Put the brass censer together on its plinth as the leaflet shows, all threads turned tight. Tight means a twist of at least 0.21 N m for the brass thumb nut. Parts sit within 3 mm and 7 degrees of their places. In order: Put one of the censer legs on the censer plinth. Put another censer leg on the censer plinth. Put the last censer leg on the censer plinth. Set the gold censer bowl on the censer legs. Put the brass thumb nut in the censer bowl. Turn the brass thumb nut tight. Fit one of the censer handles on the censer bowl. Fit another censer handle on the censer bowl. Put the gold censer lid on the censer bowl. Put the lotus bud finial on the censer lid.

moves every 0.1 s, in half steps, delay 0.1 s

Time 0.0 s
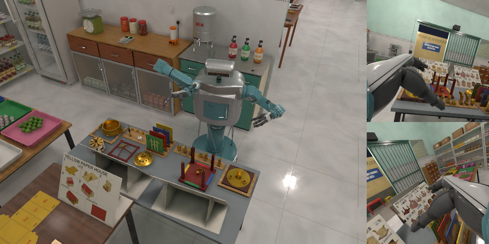C540 R480758596476539411403486520096t515488623i521606624m504606625e459725668 L615788587408539494511541591096t515512623i521394624m504394625e681825665

hold
R500496500 L500496500
R502486502e491502494 L500486502e496494497
R501472504e487498492 L502472502e495486495
R499460504498500500500e489488494 L502462502498500500500e495472495
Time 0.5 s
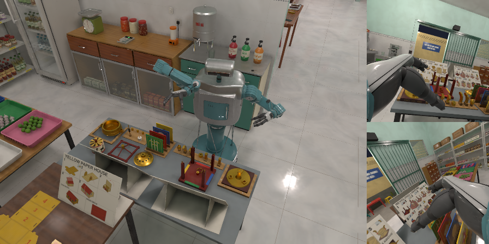C540 R480756596476539411403486520096t515488623i521606624m504606625e458726667 L614786587408539494511541591096t515512623i521394624m504394625e681825664

R500452502e492480501 L502452502e501462494
R502444502e495476503 L500444502e506456491
R500448502e497472504 L500448500e505456493
R500452500e499470504 L500452500e503456496
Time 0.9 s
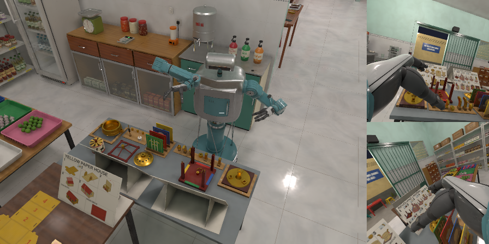C540 R480745597476538411403486520096t515488623i521606624m504606625e456722667 L615775588408539493511542590096t515512623i521394624m504394625e681817663

R500456500e501468504 L500456500e502458500
R500458500e501468504 L500458500e502458500
R500458500e501468506 L500458500e502458500
R500460500e501468504 L500460500e502460502
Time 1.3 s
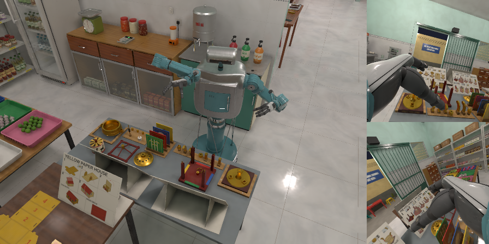C540 R480735597476538411403486520096t515488623i521606624m504606625e456715669 L615766588408539493511542590096t515512623i521394624m504394625e682808662

R500460498e501468504 L500460500e500460502
R498458498e501468504 L500458500e502458500
R498460500e501468504 L500458498e502458500
R500460500e501468504 L500460498e500458500
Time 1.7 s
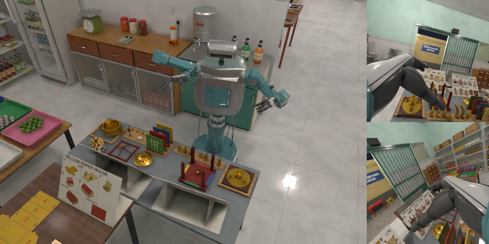C540 R480727596476538411403486520096t515488623i521606624m504606625e456708670 L615757588408539493511542590096t515512623i521394624m504394625e682799662

R500460498e502468502 L500458498e500458500
R500458498e500470502 L498458500e500456500
R498462498e500472500 L498462498e500458502
R498472498e500474500 L500472498502500500500e495464507
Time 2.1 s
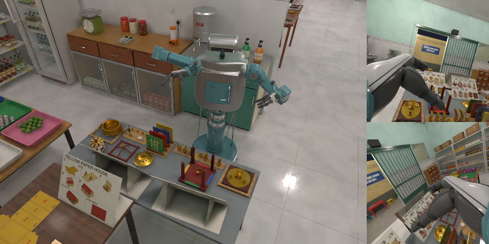C540 R480718596476538411403486520096t515488623i521606624m504606625e457701670 L614748588408539493511542590096t515512623i521394624m504394625e682790662

R498486498502500500500 L500484498e495480505
R500496498 Le496494501
hold
hold
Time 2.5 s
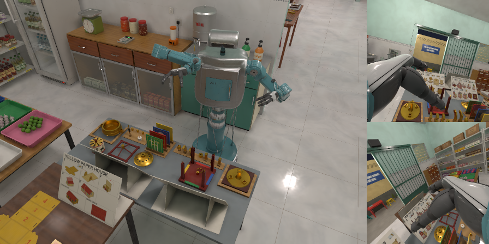C540 R480716596476539411403486520096t515488623i521606624m504606625e457698670 L614745587408539494511541591096t515512623i521394624m504394625e681785663

hold
hold
hold
B501503499
B504510497
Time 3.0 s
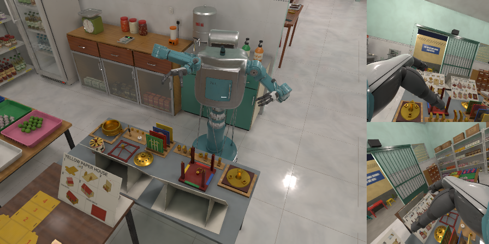C540 R480715596476539411403486520096t515488623i521606624m504606625e457698670 L614745587408539494511541591096t515512623i521394624m504394625e681785662

B508519495
B512527493
B515534490
B518541488
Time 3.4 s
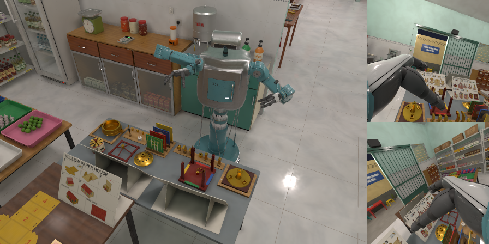C540 R485715592475539411403486522096t515488623i521606624m504606625e462698667 L619745582408539495513541590096t515512623i521394624m504394625e687785656

B520547487
B523552486
B525556484
B526559483
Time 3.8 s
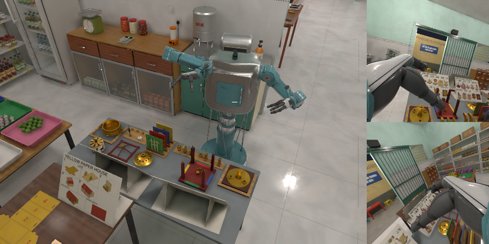C540 R497715581471539412404486525096t515488623i521606624m504606625e478698657 L631745566408539499516541590096t515512623i521394624m504394625e702785637

B527561483
B528562482
B528562482
B527561483
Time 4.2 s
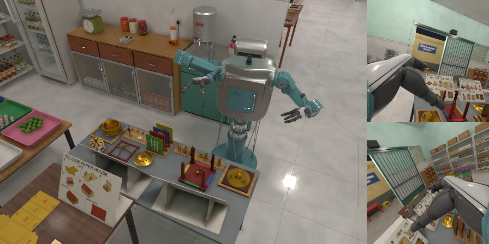C540 R513715566466539414406486531096t515488623i521606624m504606625e498698643 L646745544408539504521541589096t515512623i521394624m504394625e720785611

B526559483
B525556484
B523552485
B520546487
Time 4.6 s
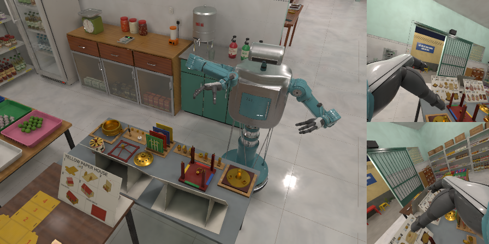C540 R528715551462539416408486536096t515488623i521606624m504606625e516698628 L659745521408539509526541588096t515512623i521394624m504394625e737785585

B517540489
B514533491
B511526493
B508518495
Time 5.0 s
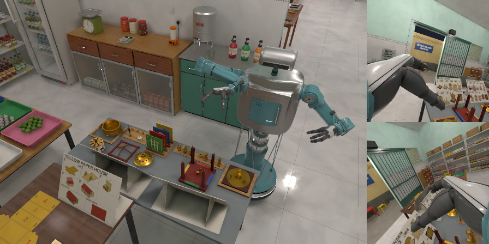C540 R538715540459539417409486539096t515488623i521606624m504606625e529698618 L668745506409539512529541587096t515512623i521394624m504394625e748785566

B504510497
hold
hold
hold
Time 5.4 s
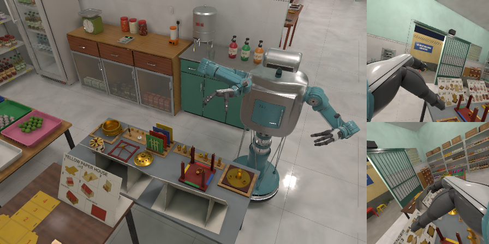C540 R540715537458539418409486540096t515488623i521606624m504606625e532698614 L670745501409539513530541586096t515512623i521394624m504394625e751785561

hold
hold
hold
L500500500
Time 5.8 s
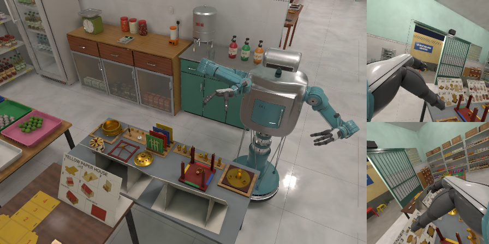C540 R540715537458539418409486540096t515488623i521606624m504606625e532698615 L670745501409539513530541586096t515512623i521394624m504394625e751785561

hold
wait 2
R495496493510492487500t500502501i500498501m500498500e497492518
R490494486523484473500t500507501i500493501m500492500
R486496484533476459500t500511501i500489501m500488500
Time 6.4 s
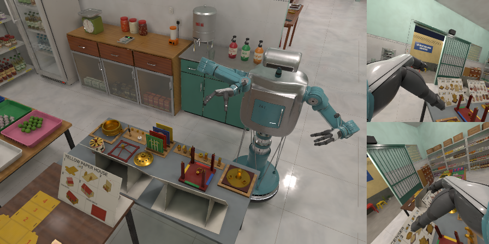C540 R540715536463545419407490536096t515489623i521604625m504605625e532697616 L670745501409539513530541586096t515512623i521394624m504394625e751785561

R483504481537470447500t500512500i500487500m500488500
R483512481536466439500t500512500i500489500m500488500
R486520484535464435500t500512500i500489500m500488500
R488526486531466432500t500514500i500488500m500488500
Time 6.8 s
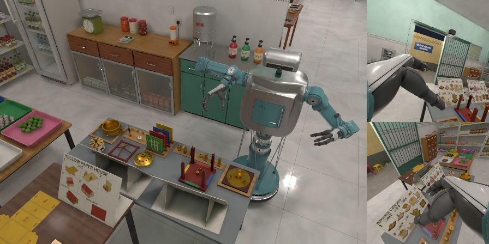C540 R538718532504572431404521516070t515504624i521589625m504590625e529699622 L670745501409539513529541586096t515512623i521394624m504394625e751785561

R488530488528470429500t500513500i500488500m500488500
R490538488522474427500t500511500i500488500m500488500
R493542491518478426500t500510500i500495500m500490500
R495546493516482424500t500502500i500495500m500495500
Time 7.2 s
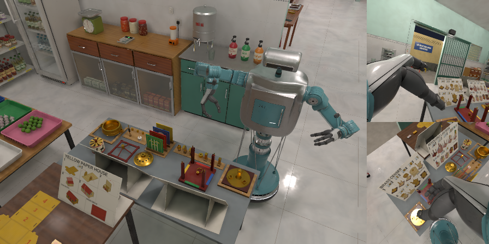C540 R538724531555567450424565506041t515519624i521574626m504575625e526706620 L670745501409539513529541586096t515512623i521394624m504394625e751785561

R497550495515486421500t500502500i500497500m500497500
R498554498511492421500
R500556500509498420500t501511498i500493498m500495499
R502558502509506420500t500501500i500499500m500499500
